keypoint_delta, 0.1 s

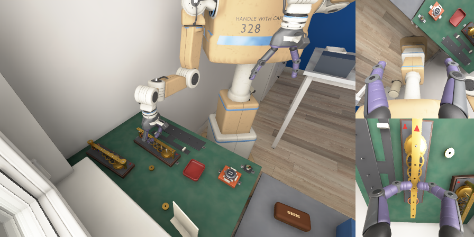R -119 548 512, 0 100 1, -62 1 -78, 8, tips 0 -13 130, 0 12 131. L 326 258 534, 0 100 0, -100 0 -5, 126, tips 0 75 146, 0 -74 147. Base. Camera 1448, -2 64 77, 100 2 0

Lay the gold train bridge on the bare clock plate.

R501503500494500495504499507t500505497i500493496 L500500500 B500500500
